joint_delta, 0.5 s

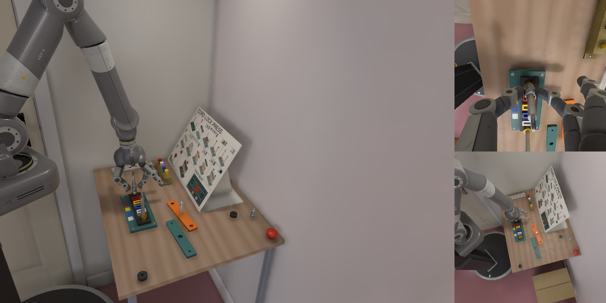R joints 7 27 -7 137 3 16 7, 420 -93 858, 4 -3 -100, 86 -51 6, 25, tips 0 -25 176, 30 98 175, 0 23 178, -30 103 173. Torso joints 788. Base. Camera -228 -884 1543, 77 45 -46, 54 -84 9

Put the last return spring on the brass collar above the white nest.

R493481493502491520498505t500498500i500526483m500502500r500521484 B500500500
